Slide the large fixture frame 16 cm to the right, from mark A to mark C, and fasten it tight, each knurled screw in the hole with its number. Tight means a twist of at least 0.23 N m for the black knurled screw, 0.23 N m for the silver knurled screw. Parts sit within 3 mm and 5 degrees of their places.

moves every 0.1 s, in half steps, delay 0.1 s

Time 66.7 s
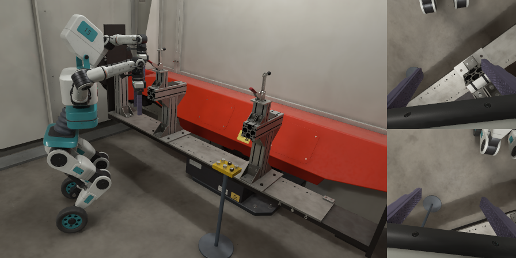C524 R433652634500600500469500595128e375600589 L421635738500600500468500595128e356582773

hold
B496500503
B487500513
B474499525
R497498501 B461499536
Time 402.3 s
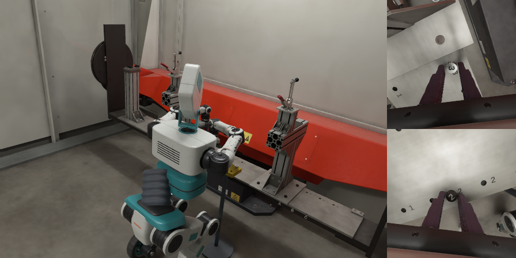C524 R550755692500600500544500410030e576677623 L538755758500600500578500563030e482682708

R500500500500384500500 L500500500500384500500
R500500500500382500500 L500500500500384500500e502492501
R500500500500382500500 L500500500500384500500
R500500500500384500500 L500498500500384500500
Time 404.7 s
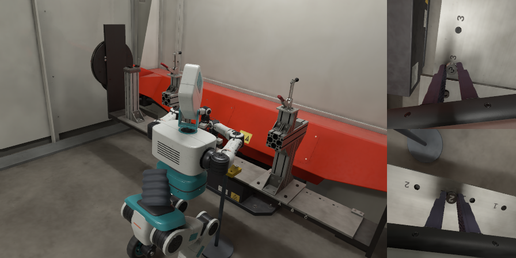C524 R550758692500600500426500567024e577683623 L538758758500600500451500413023e483684707

R500500500500616500500 L498500499500616500500
R500500500500618500500 L498500499500616500500
R500500500500618500500 L500500500500616500500e502498501
R500500500500616500500 L500500500500616500500
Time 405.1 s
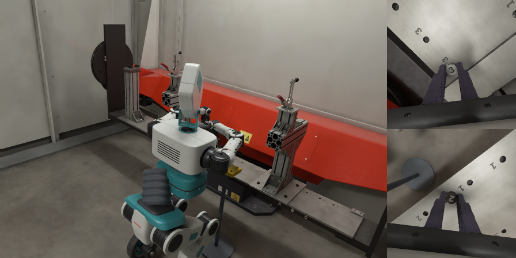C524 R550758692500600500507500600024e577682623 L538758758500600500401500484023e483684707

R500500500500616500500 L498500499500616500500
R500500500500616500500 L498500499500616500500
R500500500500616500500 L498500499500618500500
R500500500500616500500 L498500499500618500500e504496501
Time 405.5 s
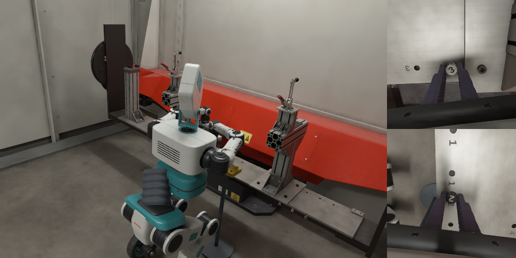C524 R550758692500600500582500557024e577681623 L538758758500600500426500567023e483684707

R500500500500616500500 L498500499502616501500
R500500500500616500500 L498500499502616501500
R500500500500616500500 L498500499499616502500
R500500500500616500500 L498500499501616503500
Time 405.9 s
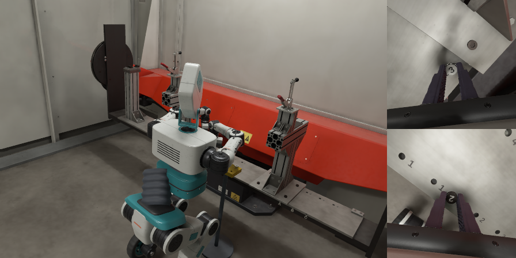C524 R550758692500600500596500472024e577680623 L538758758501600500507500600023e482684708

R500500500500618500500 L498500499502616501500e499496502
R500500500500618500500 L497500501500616500500
R500500500500616500500 L498500499500616500500
R500500500500616500500 L498500499500616500500
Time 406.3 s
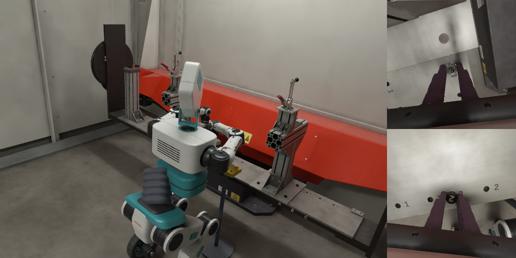C524 R550758692500600500537500407024e577679623 L538758758500600500582500557023e483684707

R500500500500616500500 L498500499500616500500
R500500500500616500500 L498500499500616500500e501496503
R500500500500616500500 L497500501500616500500
R500500500500590500500 L497500501502590501500
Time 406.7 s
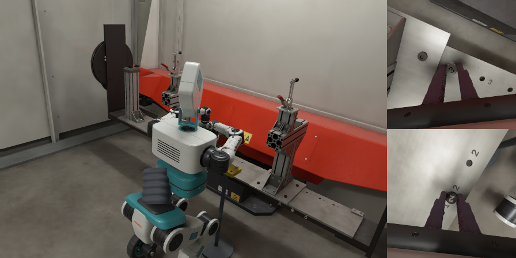C524 R550758692500600500451500413024e576678623 L538758758500600500596500471023e483684707

R500500500500542500500 L498500499502542501500
R500500500500510500500
L500500500499500502500
hold
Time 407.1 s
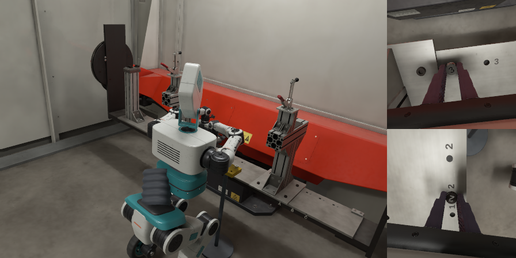C524 R550758692500600500420500440024e576678623 L538758758501600500576500435023e482684708

hold
hold
R500500500500500500510 L497500501500500500510
R500500500500500500506 L497500501500500500507
hold
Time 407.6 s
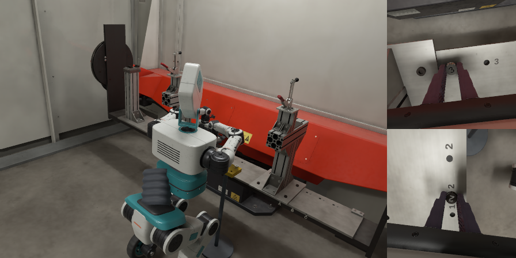C524 R550758692500600500420500440024e576678623 L538758758500600500576500435023e483684707

hold
hold
hold
R500496500500472500500 L503496499500474500500
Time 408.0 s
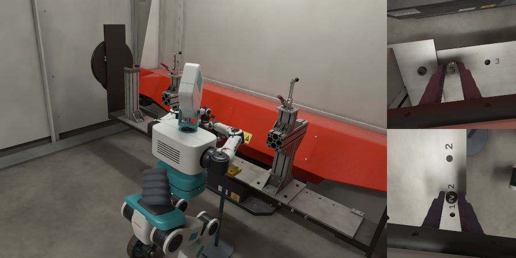C524 R550758692500600500420500440030e576678623 L538758758500600500576500435030e483684707

R500490500500426500500 L503490499500426500500
R500488500500394500500 L503488499500394500500
R500488500500384500500 L500488500500384500500e499486502
R500492500500384500500 L500492500500384500500
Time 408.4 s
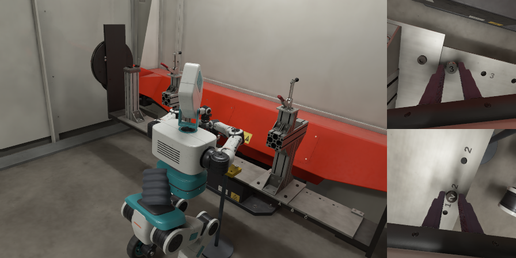C524 R550756693500600500458500409030e576678623 L538756758500600500598500478030e483684707

R500496500500384500500 L500494500500384500500
R500500500500384500500 L500498500500384500500
R500500500500384500500 L497500501500384500500
R500500500500384500500 L500502500500382500500e502494501
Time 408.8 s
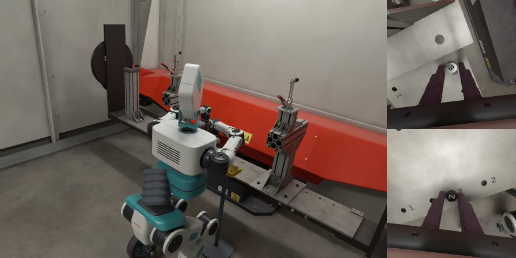C524 R550755692500600500544500410030e577679623 L538755758500600500578500563030e482683708

R500500500500384500500 L500502500500382500500
R500500500500384500500 L500498500500384500500
R500500500500384500500 L500500500498384499500
R500502500500384500500 L501500498498384499500
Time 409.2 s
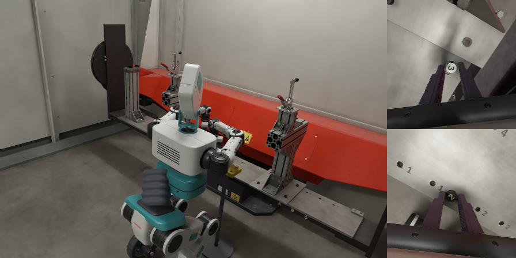C524 R550755692500600500598500479030e577680623 L538755758500600500499500600030e482682708

R500502500500384500500 L501500498500384500500
R500500500500384500500 L498500499500384500500e499496502
R500498500500384500500 L500500500500384500500
R500500500500384500500 L500500500500384500500
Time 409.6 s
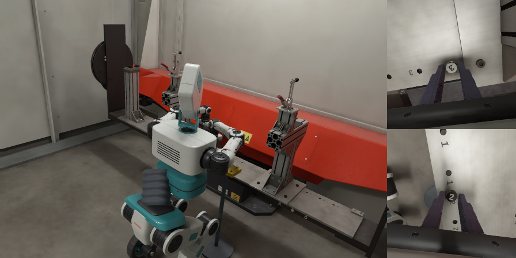C524 R550755692500600500578500563030e577680623 L538755758500600500421500562030e482683707

R498502499500382500500 L500502500500384500500e502498501
R500502500500384500500 L499502502500384500500
R502504501498384499500 L500504500500384500500
R502506501498384499500 L500508500500384500500
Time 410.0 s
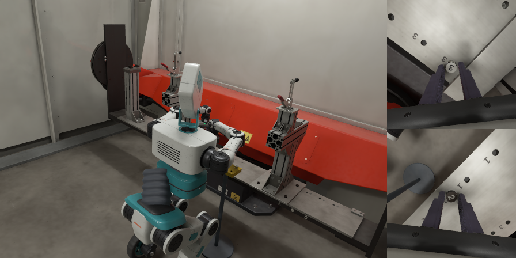C524 R550755692500600501499499600030e578681623 L538755758500600500403500477030e483682707

R498508499500384500500 L500508500501384498500e497498503
R500508500500384500500 L501508498501384498500e497496503
R500508500500384500500 L500508500500384500500
R500506500500384500500 L500506500500384500500
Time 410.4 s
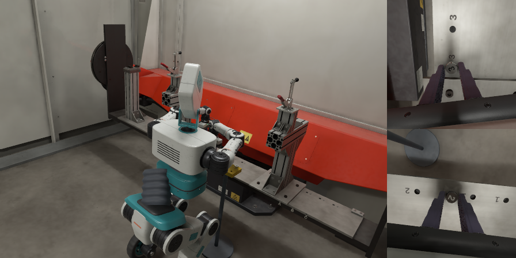C524 R550757692500600500421500561030e577682623 L538757758500600500457500409030e483682707

R500504500500384500500 L500504500500384500500
R500502500500436500484 L500500500501436498484
R500500500500532500500 L500500500501532498500e493494502
R500500500500596500500 L499500502500596500500
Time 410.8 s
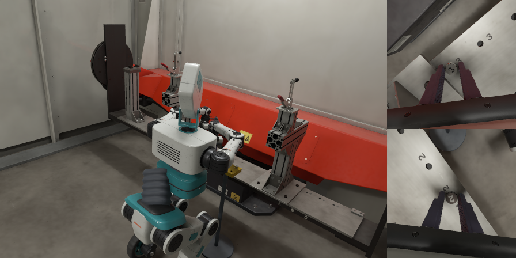C524 R550758692500600500400500493030e577683623 L538758758500600500529500404030e483684707

R500500500500616500500 L500500500500616500500
R500504500500616500500 L500502500500616500500
R500504500500616500500 L500502500500616500500
R500504500500616500500 L500502500502616501500e501496503
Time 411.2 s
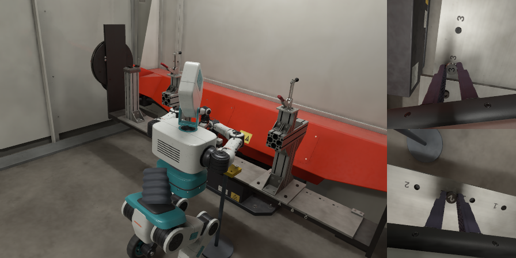C524 R550758692500600500426500567023e577682623 L538758758501600500451500413023e483683707

R500504500500616500500 L500502500502616501500
R500504500500616500500 L500502500500616500500
R500502500500616500500 L500502500500616500500
R500502500500618500500 L500502500500618500500
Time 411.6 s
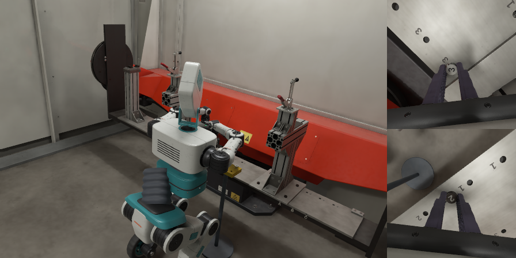C524 R550758692500600500506500600023e577682623 L538758758500600500401500484023e483683707

R500502500500618500500 L500502500500618500500
R500502500500616500500 L500502500500616500500e501496503
R500502500500616500500e502496501 L500502500500616500500
R500502500500616500500 L500502500501616503500
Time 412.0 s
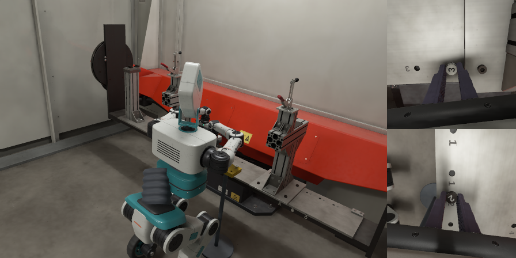C524 R550758692500600500582500557023e577682623 L538758758501600500426500568023e483684707

R500502500500616500500 L500502500502616501500
R500502500500616500500 L500502500500616500500
R500502500500616500500 L500502500500616500500
R500502500500616500500 L500502500500616500500
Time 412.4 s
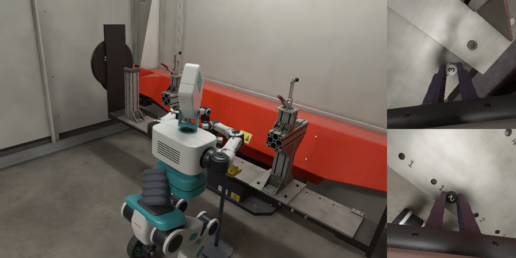C524 R550758692500600500596500472023e577681623 L538758758500600500507500600023e483684707

R500502500500616500500 L500502500500616500500e500496500
R500502500500618500500 L500502500502618501500
R500502500500618500500 L500502500502618501500
R500502500500616500500 L500502500500616500500
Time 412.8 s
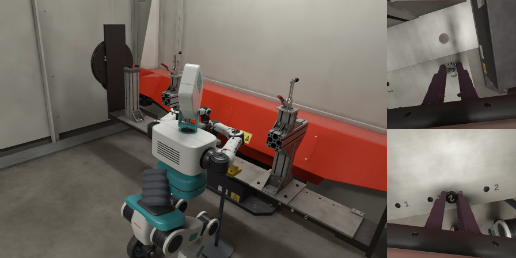C524 R550758692500600500537500407023e577680623 L538758758500600500582500557023e483684707

R500502500500616500500 L500502500500616500500
R500502500500616500500 L500502500500616500500e502496501
R500502500500616500500 L500502500500616500500
R500502500500590500500 L500502500500590500500
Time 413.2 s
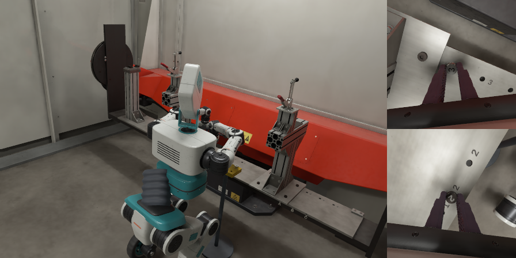C524 R550758692500600500451500413023e577679623 L538758758500600500596500471023e483684707

R500502500498542499500 L500502500499542502500
hold
L500500500500500500500
hold
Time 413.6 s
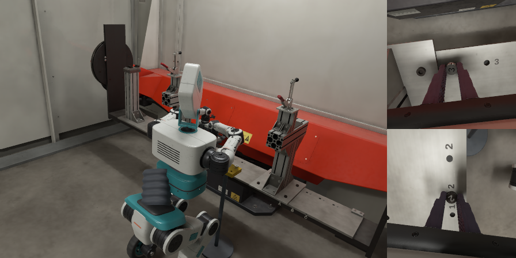C524 R550758692500600500420500440023e576678623 L538758758500600500576500435023e483684707

hold
R500502500500500500510 L500500500500500500510
R500502500500500500507 L500500500500500500507
hold
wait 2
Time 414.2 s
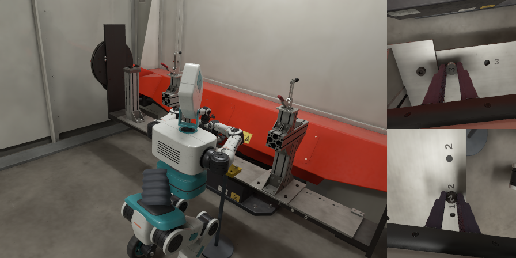C524 R550758692500600500420500440023e576678623 L538758758500600500576500435029e483684707

hold
R500496500500472500500 L499498502500474500500
R500490500500424500500 L499492502500426500500
R502488501500394500500 L500488500500394500500
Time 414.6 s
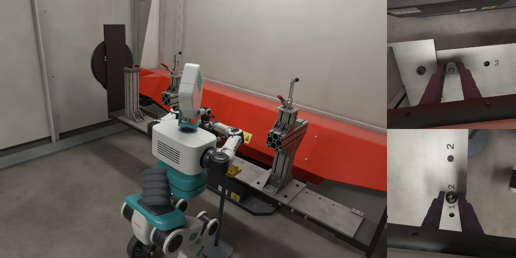C524 R550758692500600500425500433030e576678623 L538758758500600500581500442030e483684707

R502488501500386500500 L501488498500384500500e496486501
R500492500500384500500 L500490500500384500500
R500496500500384500500 L500494500500384500500
R500500500500384500500 L500500500500384500500
